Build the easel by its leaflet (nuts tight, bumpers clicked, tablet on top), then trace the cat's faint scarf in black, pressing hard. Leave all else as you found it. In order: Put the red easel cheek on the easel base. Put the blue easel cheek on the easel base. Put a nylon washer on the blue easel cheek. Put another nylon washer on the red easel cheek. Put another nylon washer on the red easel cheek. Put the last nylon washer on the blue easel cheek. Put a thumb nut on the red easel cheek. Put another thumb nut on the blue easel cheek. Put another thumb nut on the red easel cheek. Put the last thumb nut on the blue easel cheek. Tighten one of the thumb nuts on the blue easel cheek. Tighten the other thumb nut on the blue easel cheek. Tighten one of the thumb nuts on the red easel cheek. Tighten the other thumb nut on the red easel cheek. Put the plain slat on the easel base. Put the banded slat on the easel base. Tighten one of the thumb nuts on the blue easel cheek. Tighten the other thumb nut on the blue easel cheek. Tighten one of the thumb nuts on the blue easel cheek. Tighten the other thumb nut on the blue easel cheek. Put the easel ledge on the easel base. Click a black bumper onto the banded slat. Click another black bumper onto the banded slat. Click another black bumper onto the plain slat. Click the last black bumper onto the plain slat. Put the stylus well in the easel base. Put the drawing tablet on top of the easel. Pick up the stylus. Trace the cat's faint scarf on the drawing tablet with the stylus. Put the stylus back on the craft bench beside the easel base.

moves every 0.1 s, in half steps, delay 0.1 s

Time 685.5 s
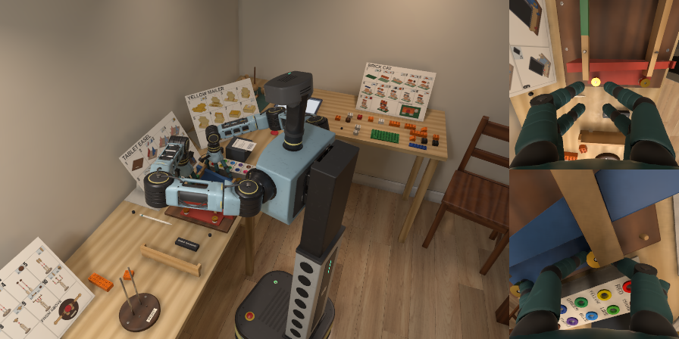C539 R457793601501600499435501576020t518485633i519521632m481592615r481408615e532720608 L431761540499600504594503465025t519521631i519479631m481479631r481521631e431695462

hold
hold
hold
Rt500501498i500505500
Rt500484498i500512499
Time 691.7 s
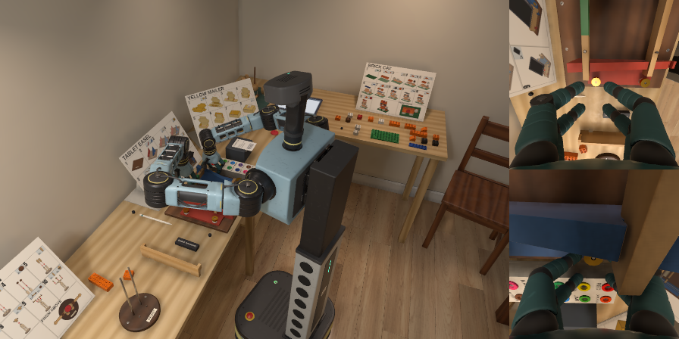C539 R455791603507598518405501532032t519476631i519524631m481525631r481475631e525716605 L431761540499600504594503465025t519521631i519479631m481479631r481521631e431695462

R502498498500502500500t500505500r500504500
Rt500501500i500495500m500496500r500504500
R502498498500504500500m500496500r500504500
Ri500501500r500504500
R504500498500504502500i500501500m500496501r500504501
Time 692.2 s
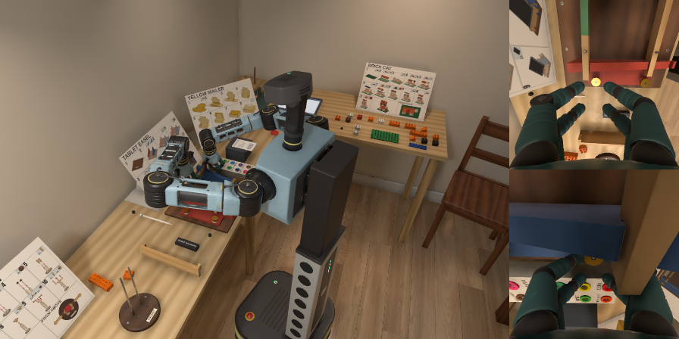C539 R455791603507598518406501534024t519479631i519519631m481519631r481481631e525716604 L431761540499600504594503465025t519521631i519479631m481479631r481521631e431695462

Rm500496501r500504501
R502498500500504500500m500496500r500504500
R502498500m500495500r500506500
Rm500494500r500506500
R502498498500504500500r500505500
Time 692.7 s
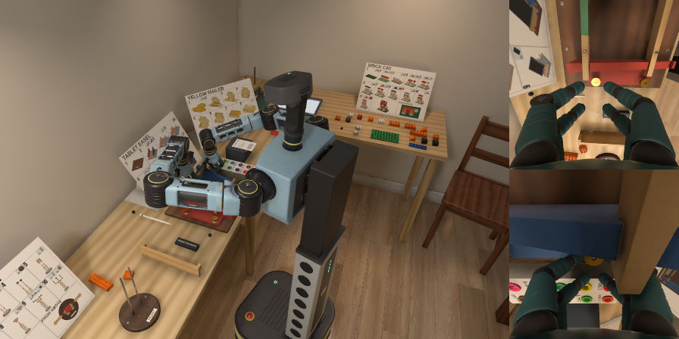C539 R456791603508598517407501536025t519479631i519521631m481513631r481488631e525716604 L431761540499600504594503465025t519521631i519479631m481479631r481521631e431695462

R504498498500518500500m500495500r500506500
R506498497500532500500m500494500r500506500
R506498497500542500500t500506498i500491497m500492496r500508496
R507500495500546500500t500518493i500474489m500477486r500523486
R509500495500548500500t500528486i500461476m500465472r500535472
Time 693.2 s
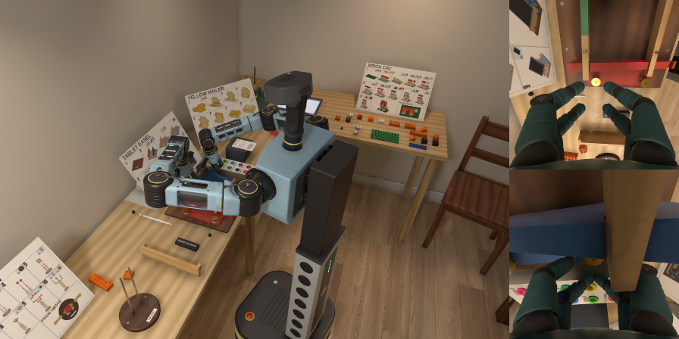C539 R456791603511598516415501552022t519481631i519519631m481506631r481494631e524717604 L431761540499600504594503465025t519521631i519479631m481479631r481521631e431695462

R509498495502548500500t500530484i500458472m500463468r500537468
R509498495502548500500t500527486i500460475m500465472r500535471
R508498497502544500500i500460474m500465471r500535470e493498493
R508498499500532500500t500527485i500458471m500463468r500537468
Rt500527486m500463469
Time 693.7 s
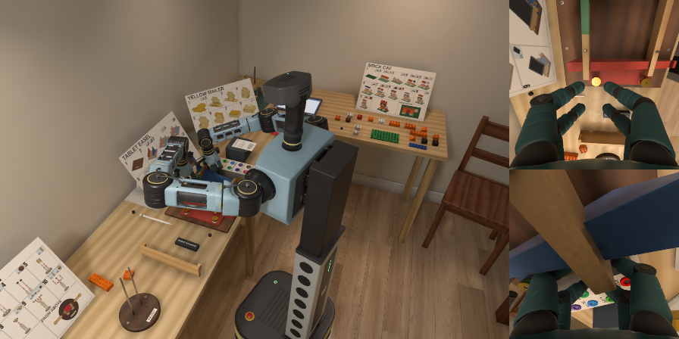C539 R457791601515598512437501577018t519484629i519518630m481505630r481496630e523718602 L431761540499600504594503465025t519521631i519479631m481479631r481521631e431695461

R508498503500508500500i500458472
R504498500502498500500
hold
hold
hold
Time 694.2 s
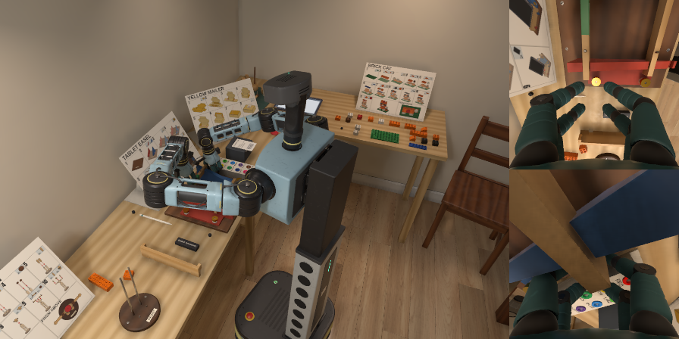C539 R457791601514598511438500578018t519484630i519518630m481505630r481496630e523718603 L431761540499600504594503465025t519521631i519479631m481479631r481521631e431695461

hold
R510496505502500498500t500516493i500474487m500477485r500523485
R511496507504498498500t500502499i500497499m500498499r500502499
R513496509504496498500t500498500i500502500m500502500r500498500
R511496509502496498500t500496500i500503500m500504500r500496500
R508498505500494498500t500492500i500507500m500513500r500488500
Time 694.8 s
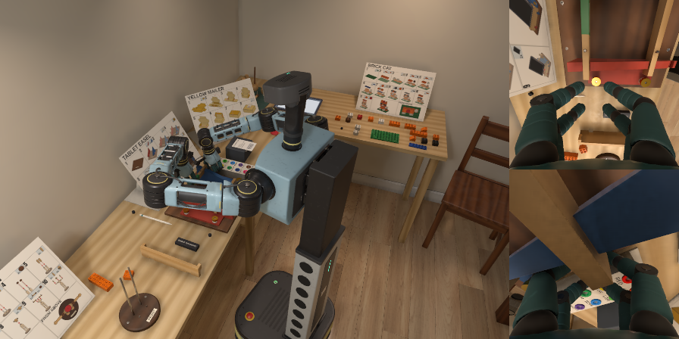C539 R458791602515598513436500577025t519480630i519521631m481508630r481493630e524717603 L431761539499600504594503465025t519521631i519479631m481479631r481521631e431695461

R504500502500494500500t500490501i500508500m500515501r500484501
R500500500500494500500t500494501i500505500m500513501r500486501
R500498500500490500500t500501501i500499500m500508500r500491500
R498498502500468500500m500507500
R496500504500444500500m500506501
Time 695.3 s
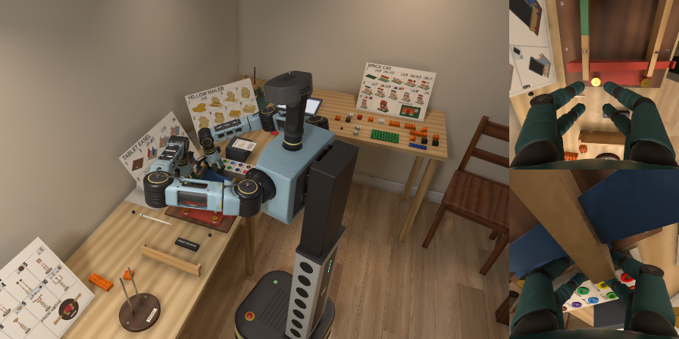C539 R458791603514598514430500572035t519475631i519526631m481523631r481477631e524717603 L431761540499600504594503465025t519521631i519479631m481479631r481521631e431695462

R493500505500424500500m500503500r500499500
R493500505500422500500
R496498504500442500500m500501500
Rm500499500
hold
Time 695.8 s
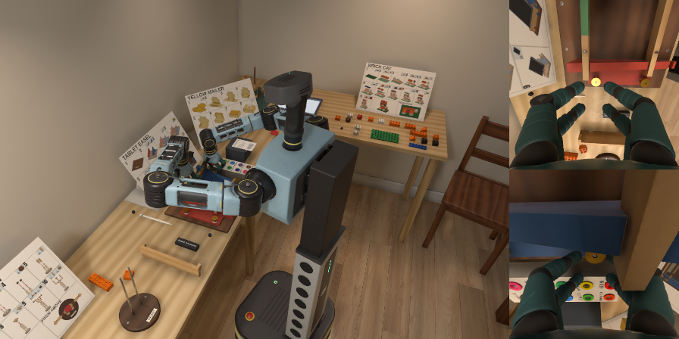C539 R456791604507598519406500533033t519476631i519525631m481525631r481476631e526717605 L431761540499600504594503465025t519521631i519479631m481479631r481521631e431695462

hold
hold
Rt500505500i500495500m500496500r500504500
R504500498500502500500
Rt500505500m500496500r500505500
R504500498500504500500t500505500i500495500m500496500r500504500
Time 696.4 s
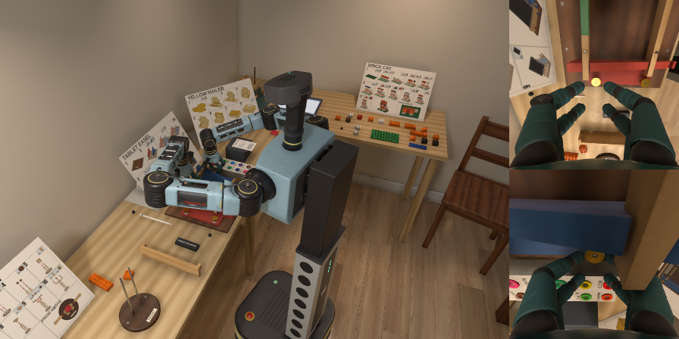C539 R456791604507598519406500533025t519480631i519521631m481522631r481479631e526716605 L431761540499600504594503465025t519521631i519479631m481479631r481521631e431695462

Rt500505500i500501500m500496500r500504500
R502498498500504500500t500500499m500496500r500504500
Rt500499499m500496500r500504500
R502498500500504500500t500499500i500499500m500496501r500504501
Rm500496500r500504500
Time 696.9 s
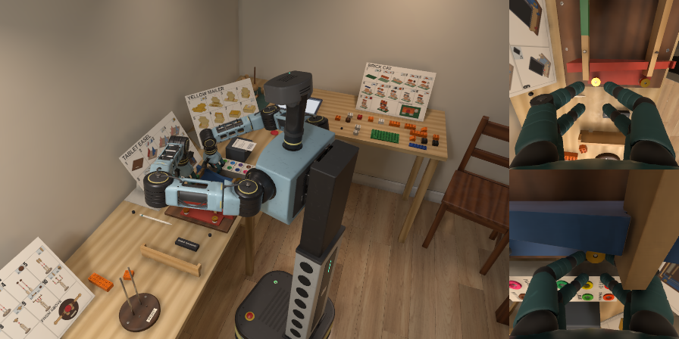C539 R456791604508598518407500536026t519481631i519523631m481516631r481485631e525717605 L431761540499600504594503465025t519521631i519479631m481479631r481521631e431695462

R502498498500504500500m500496500r500505500
Rm500495500r500506500
R502500498500506500500m500495500
R504500498500516500500m500495500r500505500
R506500497500532500500m500495500r500505500
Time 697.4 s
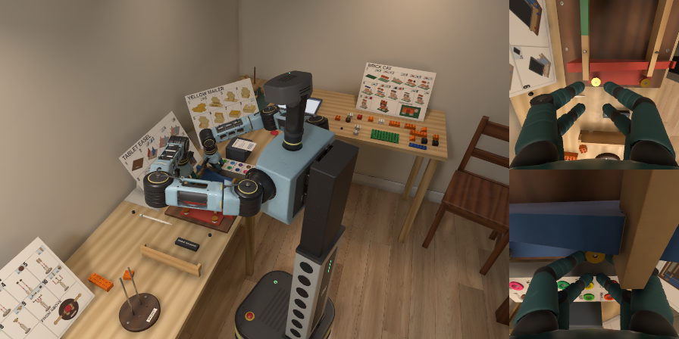C539 R456791604508598518408501540025t519481631i519522631m481509631r481492631e525717605 L431761540499600504594503465025t519521631i519479631m481479631r481521631e431695462

R508498497500542500500m500495500e491498493
R509498495500546500500t500508498i500489497m500491496r500509496
R508498497502548500500t500519492i500471488m500475485r500525484
R507498495502548500500t500528485i500458475m500464471r500537470
R507498495502548500500t500529483i500456471m500462467r500539466
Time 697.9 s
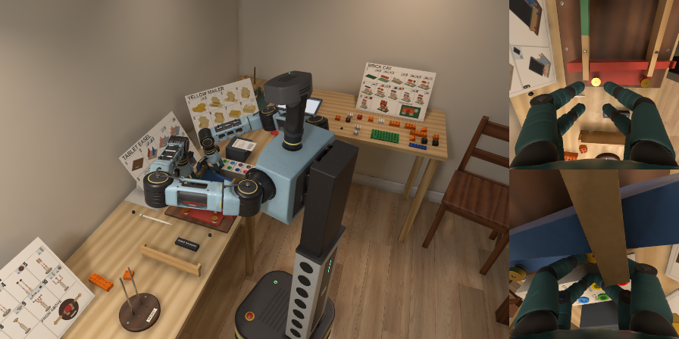C539 R458791603514598515426500567019t518484630i519519631m481505630r481496630e524717604 L431761540499600504594503465025t519521631i519479631m481479631r481521631e431695462

R505498492500544502500t500529483
R501498492500532502500
Rt501528484
hold
R498496496
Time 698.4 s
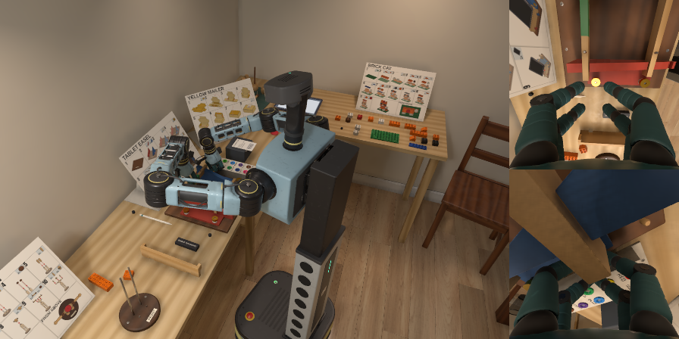C539 R459791603517598512442500581017t518485630i519518631m481505630r481496630e524718603 L432761540498600504594503465025t519521631i519479631m481479631r481521631e431695462

hold
hold
R485494488498496502500t500514494i500478490m500478487r500522486
R479494484498494504500t500499500i500501500m500501500r500501500
R479494484t500498500i500503500m500502500r500498500
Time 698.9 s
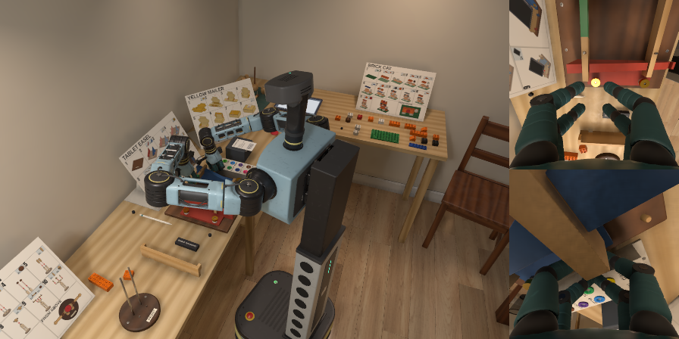C539 R459791603517598512442500581016t518484630i519516631m481505630r481495631e524718603 L432761540498600504594503465025t519521631i519479631m481479631r481521631e431695462

R481494486498494504500t500497500i500504500m500504500r500496500
R491496493500494502500t501493500i500507500m500514500r500485500
R496496496500492502500t501491500i500509500m500516500r500483500
Rt501490500i500504500
R501496494500488500500t501490500i500499500m500507500r500492500
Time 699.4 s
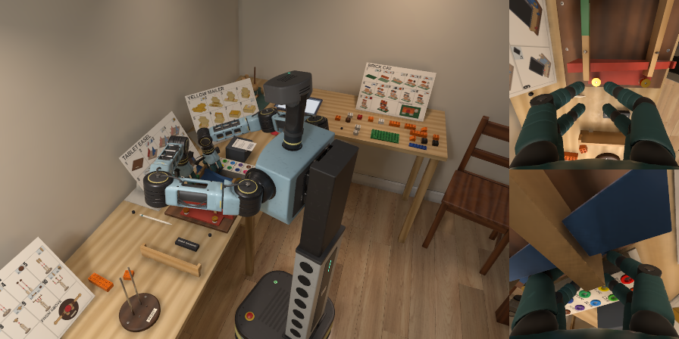C539 R456791602514598512438500578036t519474630i519527631m481521631r481479631e523718602 L431761540499600504594503465025t519521631i519479631m481479631r481521631e431695461

R498496496500464500500i500498500
R494496499500436500500t500494500
R492498503500416500500m500501500e503488506
R493500505500412500500t499503501
R496500504500436500500t500508501
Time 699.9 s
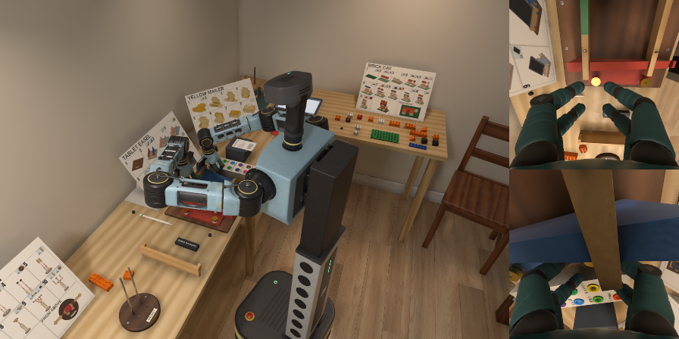C539 R455791602508598516411500545042t519467631i519525631m481524631r481476631e524716604 L431761539499600504594503465025t519521631i519479631m481479631r481521631e431695461

hold
Rt500505500
hold
hold
R508500503502502500500t500506500i500495500m500496500r500505500
R511502507
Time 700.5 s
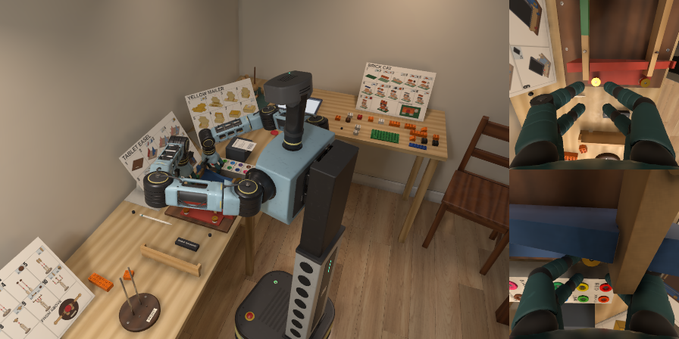C539 R454791603506598518405500531034t519475631i519525631m481524631r481476631e525716604 L431761540499600504594503465025t519521631i519479631m481479631r481521631e431695462

R511502507502504500500t500506500i500495500m500496500r500505500
Rt500500499i500495500m500496500r500505500
R504498500500504500500i500495500m500496500r500505500
Rt500499500i500500499m500496500r500505500
R502498498500504500500i500501500m500496500r500505500
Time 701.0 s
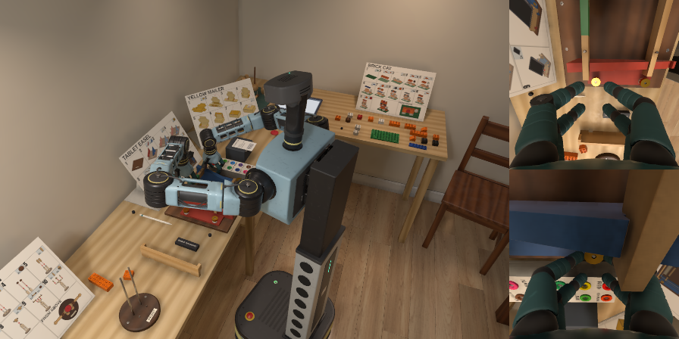C539 R456791604506598518406500533025t519479631i519520631m481519631r481483631e525716605 L431761540499600504594503465025t519521631i519479631m481479631r481521631e431695462

Rm500496500r500505500
Rm500496500r500505500
R502500500500502500500m500496500r500505500
R502500500500504500500m500496501r500505500
R504500498500506500500m500496501r500505500
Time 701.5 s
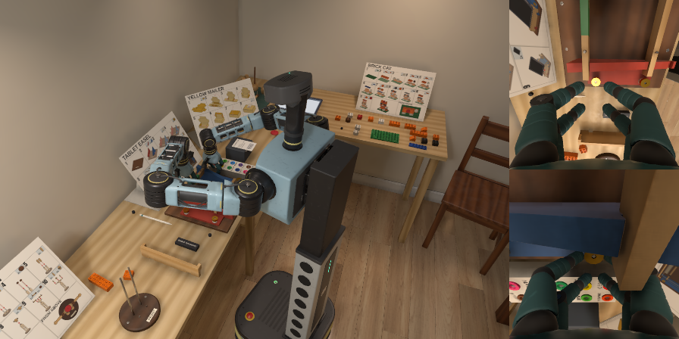C539 R456791604507598518406500535026t519479631i519521631m481513631r481490631e525716605 L431761540499600504594503465025t519521631i519479631m481479631r481521631e431695462

R504498496500518500500m500495500r500505500
R506498497500532500500m500494500
R506498497500542500500t500506498i500491497m500492496r500507496
R508498497500546502500t500518493i500473488m500476486r500524485
R509498495500548500500t500528486i500460476m500464472r500536471
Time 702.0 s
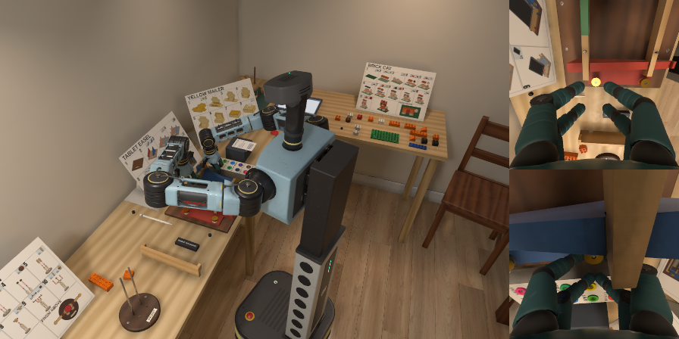C539 R456791603510598517413500549024t519480631i519520631m481508632r481495631e525717604 L431761540499600504594503465025t519521631i519479631m481479631r481521631e431695462

R509498495500548500500t500530484i500458471m500461467r500539466
R507498495500548500500
R505498492500544502500
R501498492500532502500i500459472
hold
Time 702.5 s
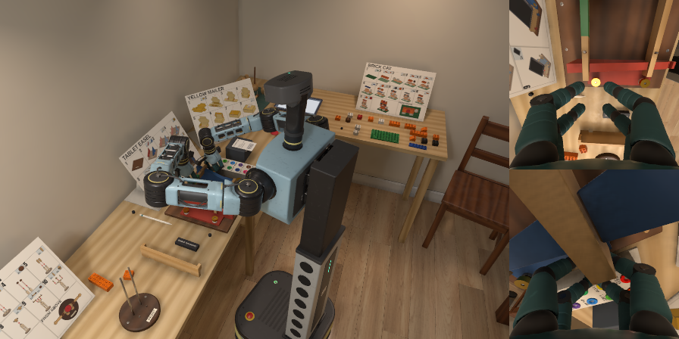C539 R458791603515598512435500576018t518482630i519517630m481506630r481497630e524718603 L432761540498600504594503465025t519521631i519479631m481479631r481521631e431695462

R499496494500506500500
hold
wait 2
R500498498
hold
R500498496500500500500
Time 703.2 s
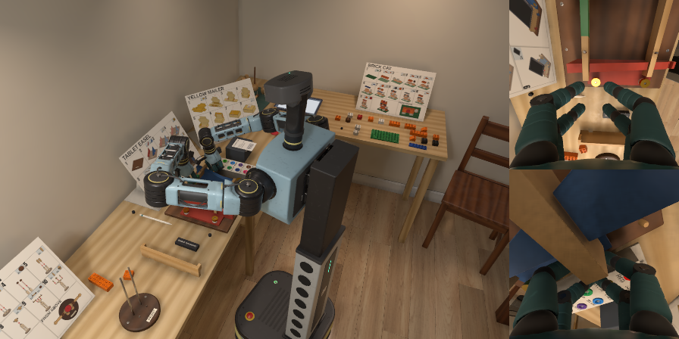C539 R458791603515598512440500580018t517482630i519517630m481506630r481497630e524719603 L432761540498600504594503465025t519521631i519479631m481479631r481521631e431695462

R500498496
R502498498
hold
Rm500462467r500537466
Rm500463467r500536466
Rm500464468r500535467
R502498498500500500500
Rm500465468r500534467
Rm500466468r500533468
Rm500467469r500532468
R500498498t501518492i500473486m500480484r500520484
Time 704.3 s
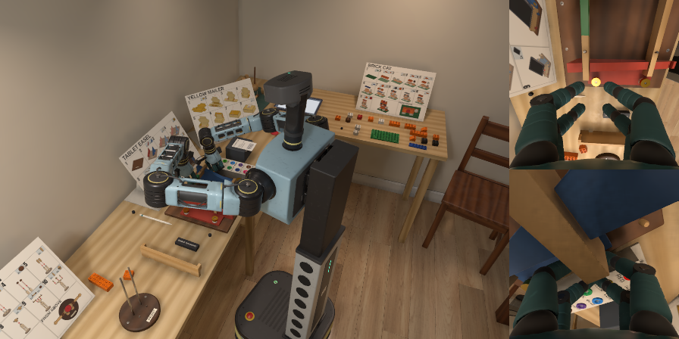C539 R459791603516598512440500580018t518483630i519517630m481506628r481497628e524719603 L431761540499600504594503465025t519521631i519479631m481479631r481521631e431695462

R498498496500500500500t500503499i500495498m500502499r500498499
R495496493500498502500t500498500i500502500m500509502r500491502
R495496493500496502500t500497500i500503500m500511502r500489502
R496498496500494502500t500493500i500507500m500516502r500484502
R500498498500494500500t501490501i500510501m500516502r500481502
R502498500500494500500t501492501i500507501
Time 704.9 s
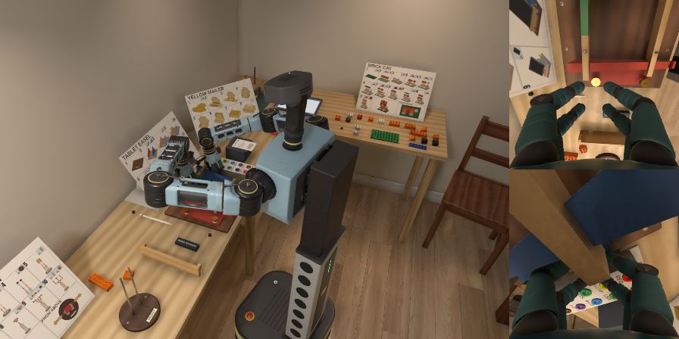C539 R458791602515598512438500579027t518478630i519521630m481517630r481486629e524719603 L431761540499600504594503465025t519521631i519479631m481479631r481521631e431695462

R502498500500494500500t501499501i500502501
R502498500500494500500t500503500i500499500r500497501
R502496500500494500500
R502490500500494500500m500502501
R502478500500492500500m500500501r500501500
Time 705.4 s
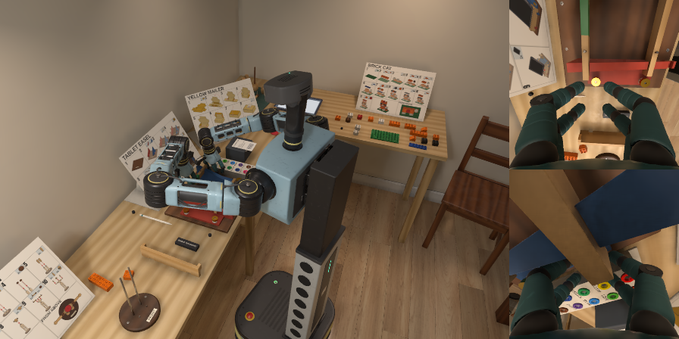C539 R458791602514598513435500576037t518474631i519527631m481527631r481472631e524718603 L431761540499600504594503465025t519521631i519479631m481479631r481521631e431695462

R502466500500490500500m500499500
R502454500500486500500
R502454500500486500500r500501500
R502466500
Rm500499500r500501500
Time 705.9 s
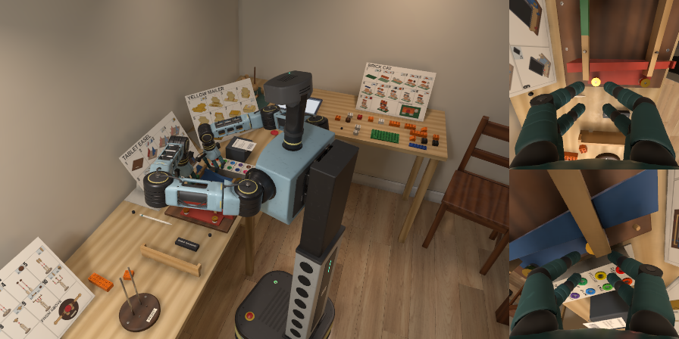C539 R457784602513598514429499570036t518474631i519526631m481527631r481473631e525716605 L431761540499600504594503465025t519521631i519479631m481479631r481521631e431695462

Rr500501500
hold
hold
R502476498
R502454498
R502454500
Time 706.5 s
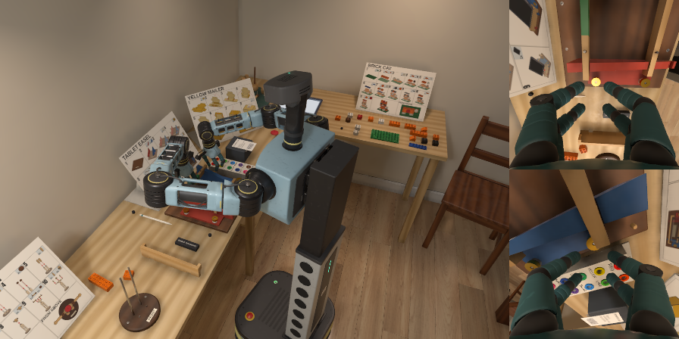C539 R457780602513598514427500569036t518474631i519526631m481526631r481474631e526714606 L431761540499600504594503465025t519521631i519479631m481479631r481521631e431695462

hold
hold
hold
hold
Rt500498501i500502501m500502501r500498501
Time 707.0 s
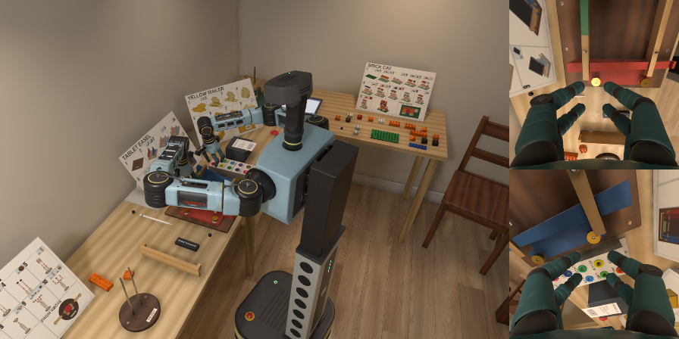C539 R457776603513598514428500569036t518474631i519526631m481526631r481474631e526712606 L431761540499600504594503465025t519521631i519479631m481479631r481521631e431695462

Rt500488503i500511503m500512503r500489503
Rt500474503i500526503m500526503r500474503
Rt500469501i500534500m500534500r500466500
Rt500472497i500530497m500529497r500470497
R502498498
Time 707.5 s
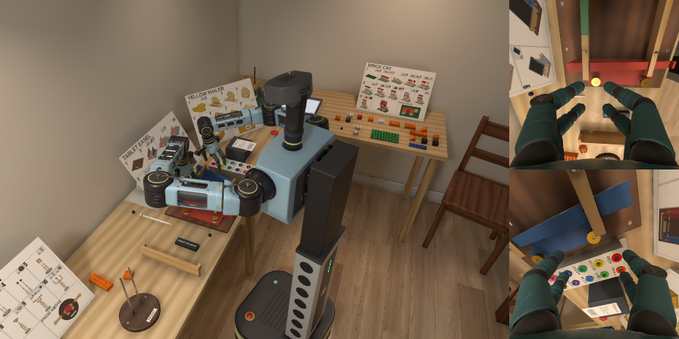C539 R457776603513598514428500569100t518441633i519558634m481557633r481442634e526712606 L431761540499600504594503465025t519521631i519479631m481479631r481521631e431695462

hold
Ri500503499
hold
R504482498t500512500i500489500m500488500r500511500 L495504487500490500500t500508500i500492500m500492500r500508500
R507452495500498500500m500488500r500512500 L485514466500472500500
R515434487500482500500t500511500i500489500m500489500r500511500e513470515 L475522447498452500500
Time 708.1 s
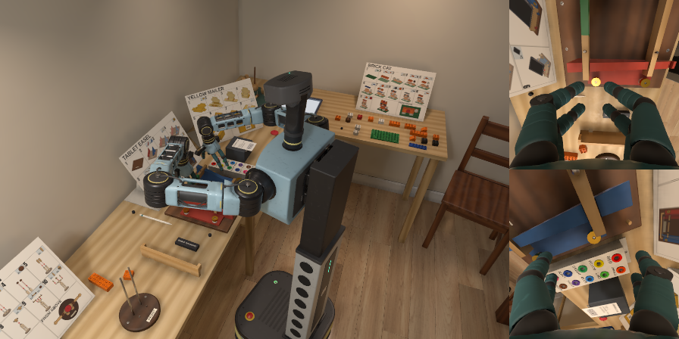C539 R458775603513598514427500569104t518441632i519561632m481560632r481439632e526711607 L431762539498600504595503468032t519525631i519476631m481476631r481524631e431695460

R526436478498456502500t500510499i500490499m500490499r500510499e526470525 L470528437498436498500
R537452471496432502500t500511498i500490500m500489499r500510500e537474530 L468528435498428498500
R543468470494418501500t500511493i500490496m500489494r500510496e543482530 L470528437498424498500
R545480470494414499500t500515485i500489489m500487487r500511489 L472526441498424498500
R543488472494412499500t500515483i500485484m500484482r500515484 L473526443498424498500
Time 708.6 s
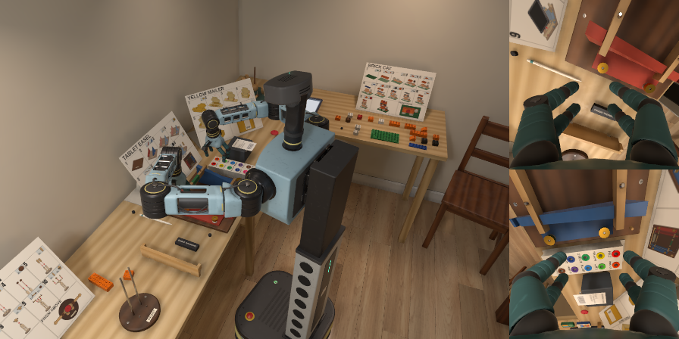C539 R462764598506599516409499542074t518457629i519546631m481545630r481454631e532707612 L425767527498600503600501509041t519529631i519471631m481471631r481529631e431697451

R541494472494412499500t501512487i500485484m500487485r500515484 L471524443498424498500
R539496472494412499500t500509491i500488487m500490489r500512487 L470526441498424498500
R537498471494412497500t500509496i500491492m500491494r500509492 L468528435498424498500e508506459
R537498473494414497500t500509498i500492495m500491497r500508495 L465530430498426498500
R535500473494414495500t500505499i500491497m500492498r500509497 L470526439498440500500
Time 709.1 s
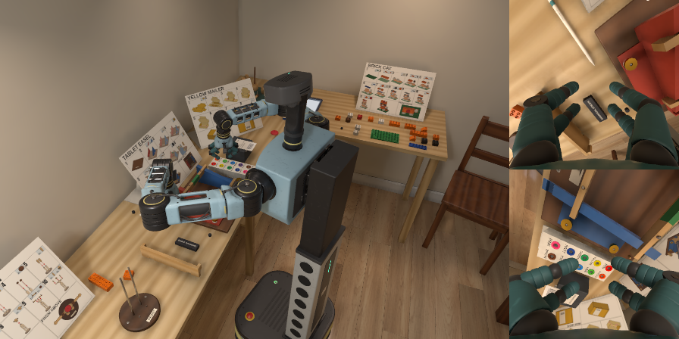C539 R470762592496599513402499479035t519476610i519527611m481526611r481473611e542706617 L418773515500600501579500561041t519529631i519471631m481471631r481529631e432700441

R535500475494414495500t500503500i500498499r500502499e531492511 L482516460
R535500475494414495500t500501500i500499499m500499499r500501499 L494506481500486500500
R535500475494414495500t500503499i500497498m500497498r500503498
R535500475497414494500t500501500i500497500m500499500r500503500 L502500500500500500500
R535500475497412494500t500502499i500497499m500497499r500503499
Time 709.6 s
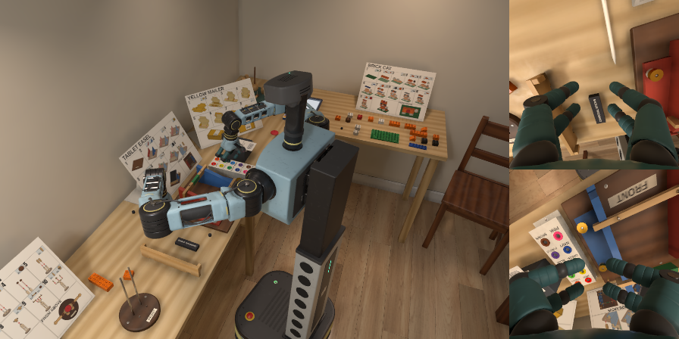C539 R478762586492600505439500421021t519483609i519520608m481518608r481480608e550705619 L414776507500600501560499580041t519529631i519471631m481471631r481529631e434700435

R535500473499412494500t500499501i500499501m500500501r500501501
R535500473499412494500m500501501
R537500473499414494500
R539502472499414492500t500499500e508492503
R541504470501414494500
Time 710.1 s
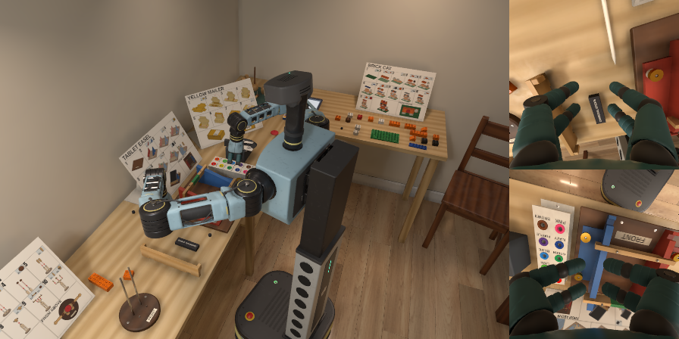C539 R485763581495600500499500400020t519482610i519518609m481518609r481482609e553705620 L414776507500600500560500580041t519529631i519471631m481471631r481529631e434700436

R541506468503414494500
R542516466503420494500
R542532466503430494500
R535536473500448496500
R522526484
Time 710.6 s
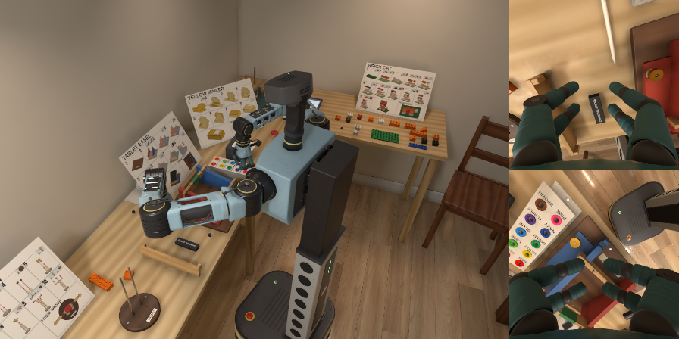C539 R493766574499600500554501416020t519482609i519518609m481518609r481482609e554706620 L414776507500600500560500580041t519529631i519471631m481471631r481529631e434700436

hold
R504502498500498500500
hold
R502500498
B500500501
B501499511
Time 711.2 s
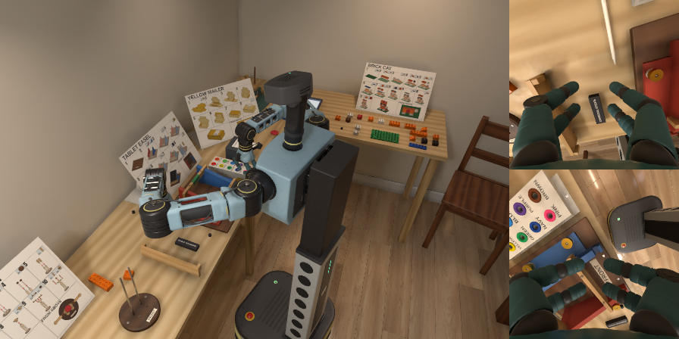C539 R495769572500600500561500421020t519482609i519518609m481518609r481482609e554706620 L414776507500600500560500580041t519529631i519471631m481471631r481529631e434700436

B503497528
B505496546
B506495558
B506495562
B505495558
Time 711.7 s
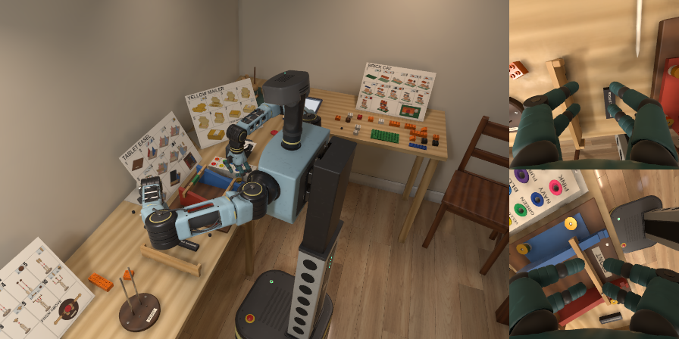C539 R484769567500600500571500430020t519482609i519518609m481518609r481482609e540706622 L413776492500600500549500587041t519529631i519471631m481471631r481529631e440700425

B504496547
B503497529
hold
hold
hold
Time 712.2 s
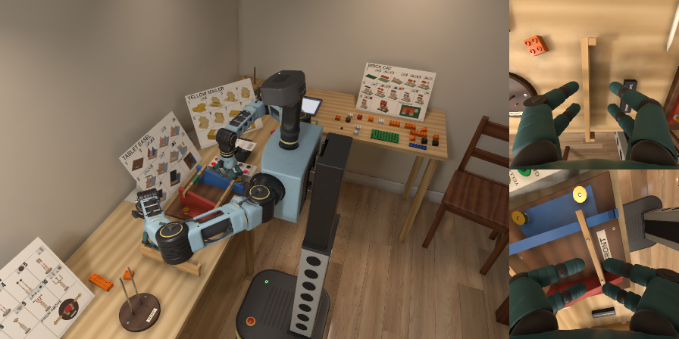C539 R476769562500600500579500439020t519482609i519518609m481518609r481482609e522706623 L414776478500600501539499592041t519529631i519471631m481471631r481529631e450700414

hold
hold
hold
L498492484
L493490471
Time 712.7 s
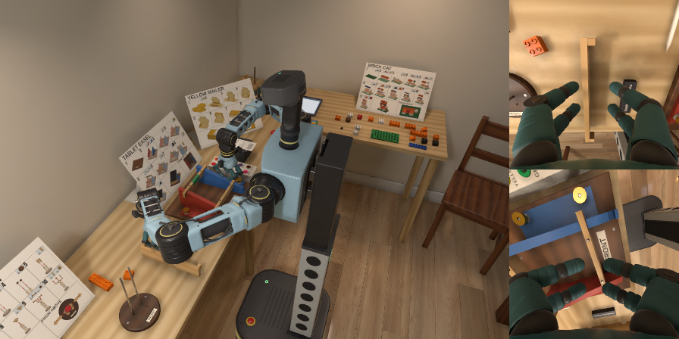C539 R476769562500600500579500439020t519482609i519518609m481518609r481482609e522706623 L414776478500600500539500592041t519529631i519471631m481471631r481529631e450700414

L493504469
L496522478
L499526490
hold
hold
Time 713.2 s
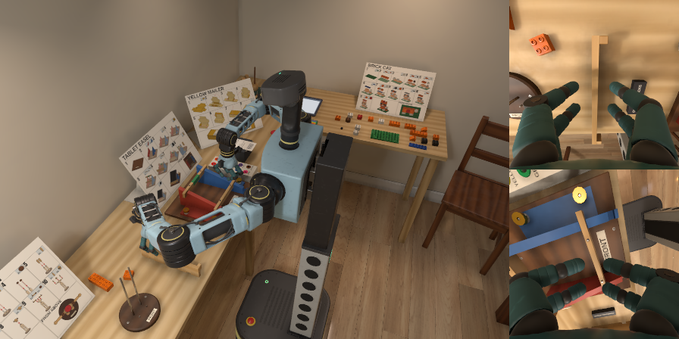C539 R476769562500600500579500439020t519482609i519518609m481518609r481482609e522706623 L412779474500600501539499592041t519529631i519471631m481471631r481529631e452701412

hold
hold
L502524500t500494500i500505500m500506500r500495500
L502552500
L502574500t500494500i500505500r500495500
L502578502t500494500i500505500m500506500r500495500
